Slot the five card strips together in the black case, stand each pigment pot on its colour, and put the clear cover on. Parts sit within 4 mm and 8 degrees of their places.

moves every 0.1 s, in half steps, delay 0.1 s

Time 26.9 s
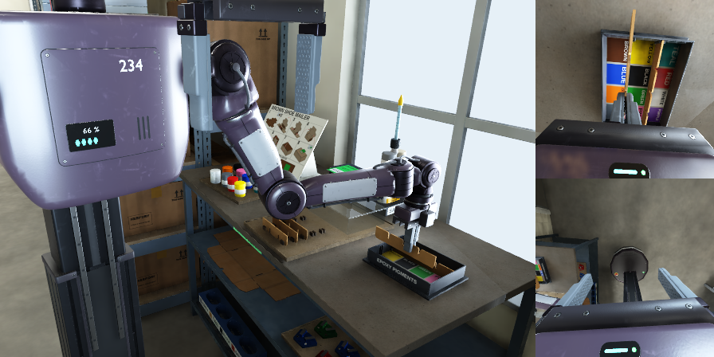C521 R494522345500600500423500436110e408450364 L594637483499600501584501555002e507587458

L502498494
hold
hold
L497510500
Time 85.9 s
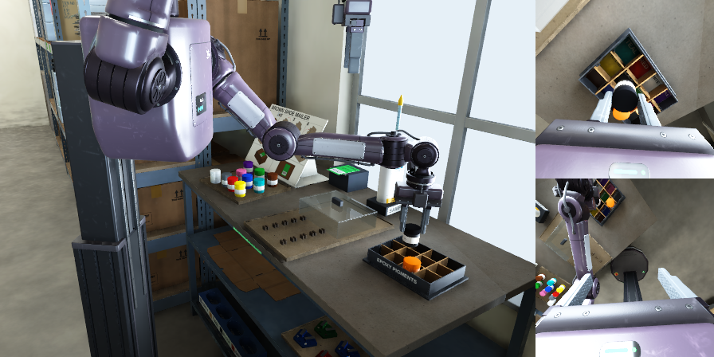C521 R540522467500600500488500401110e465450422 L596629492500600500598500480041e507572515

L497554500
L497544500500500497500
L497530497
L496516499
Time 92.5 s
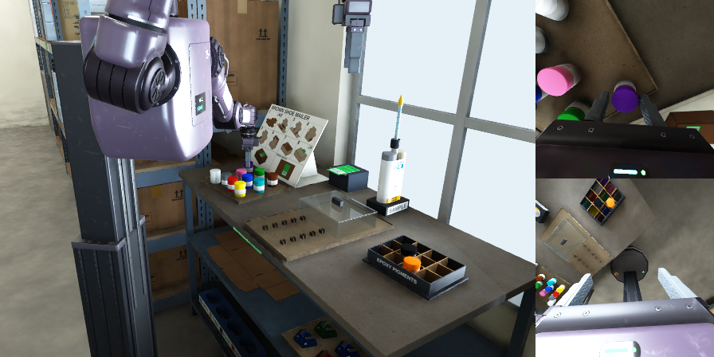C521 R541522467500600500488500401110e465450422 L481642671500600500503500600045e466569583

hold
hold
L498496499500500500492
hold
hold
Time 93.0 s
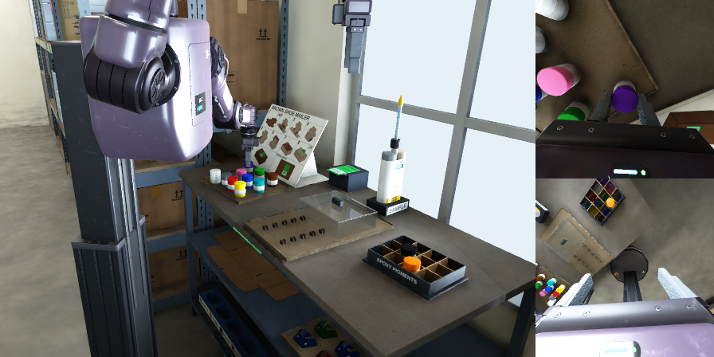C521 R541522467500600500488500401110e465450422 L481642672499600500503500600041e466569584

hold
hold
hold
L498496493
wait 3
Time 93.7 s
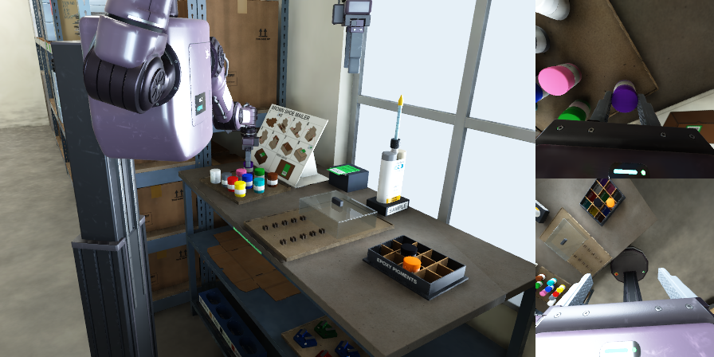C521 R541522467500600500488500401110e465450422 L481642671499600500503500600041e466570583

L497486497501502498490
L499470494501504498500
L507448485500510500500
L519432474500518500500
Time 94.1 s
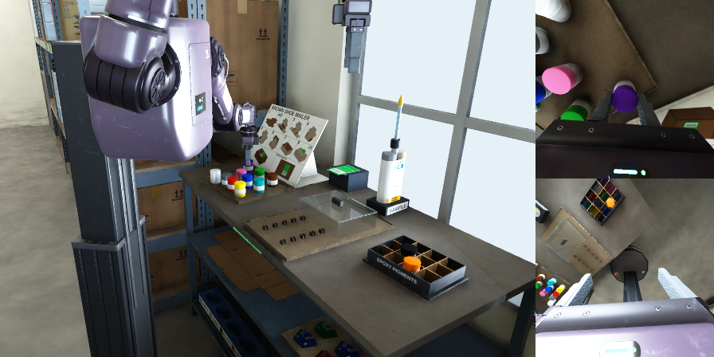C521 R541522467500600500488500401110e465450422 L481639671500600501505499600041e466571582

L539436452500522500500
L556450435499524502500
L566468425499526502500
L570482420498526499500
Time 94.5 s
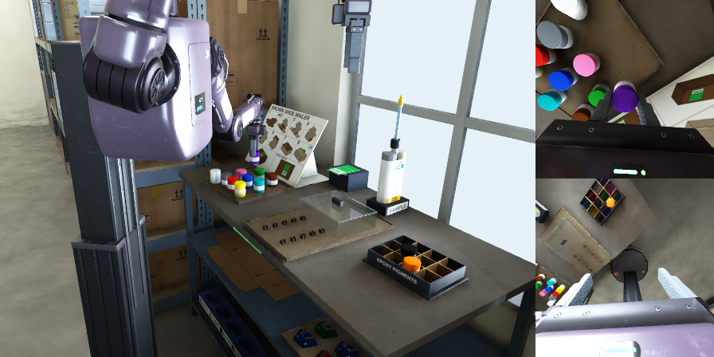C521 R540522467500600500488500401110e465450422 L489626661499600501521499598041e466579574

L571494419498524499500
L570498420500524500500
L570498420500526500500e520520454
L570498418498526499500e521516455
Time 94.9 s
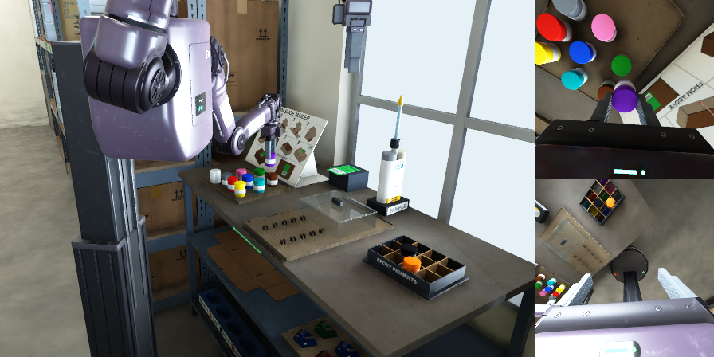C521 R541522467500600500488500401110e465450422 L506624644499600501539499592041e468586563

L568498416498526499500
L568500416498524499500
L565500417498524499500
L564498415500526500500
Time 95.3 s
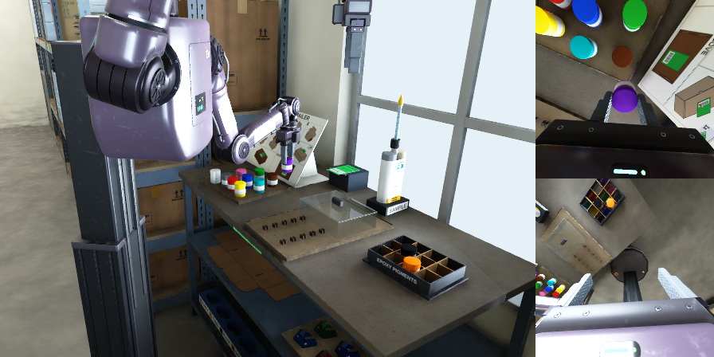C521 R541522467500600500488500401110e465450422 L522624626500600501557500582041e471589553

L564496415500526500500
L564498415498526499500
L562498414498526499500
L561498413500524500500
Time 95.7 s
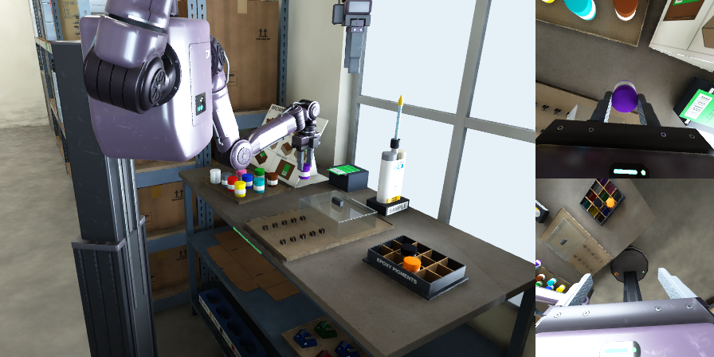C521 R541522467500600500488500401110e465450422 L537624607500600501572500569041e474591546

L559498412500524500500
L559498412500526500500
L561498410498526499500
L558498410498524499500
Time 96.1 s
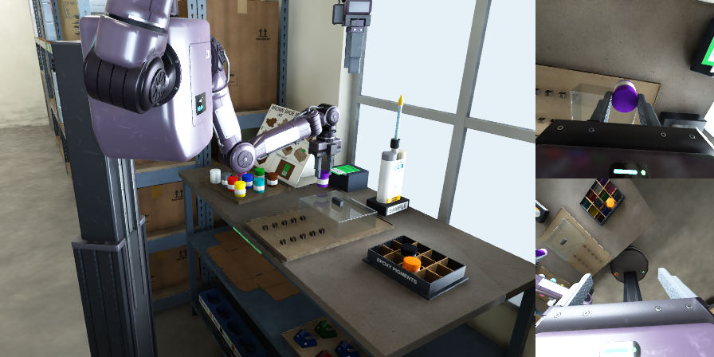C521 R541522467500600500488500401110e465450422 L552624588499600501584500554041e477591541

L558496410500524500500
L555498411500526500500
L555498408498526499500
L553498407498526499500
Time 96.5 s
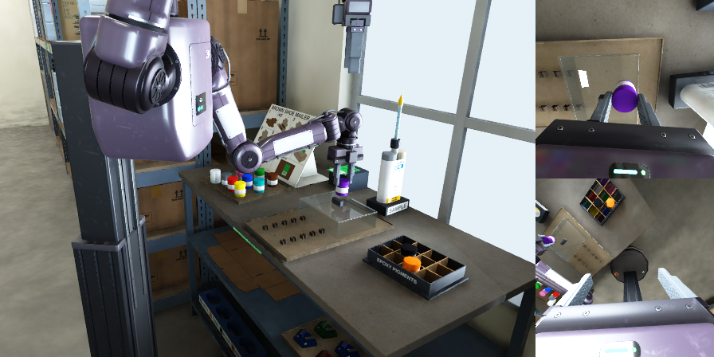C521 R541522467500600500488500401110e465450422 L565624568499600501593500536041e482590537

L552498408500526497500
L552498408501524498500
L550496407500524500500
L550496407498526499500
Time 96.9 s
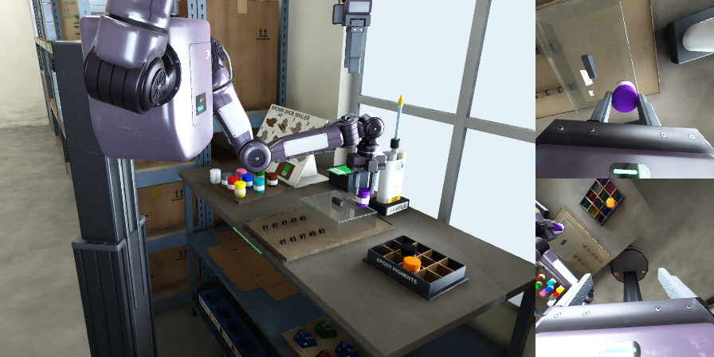C521 R541522467500600500488500401110e465450422 L578625548500600501599500517041e490587533

L549498406498526499500
L548498403500526500500
L549498406500524500500
L546498409498522499500
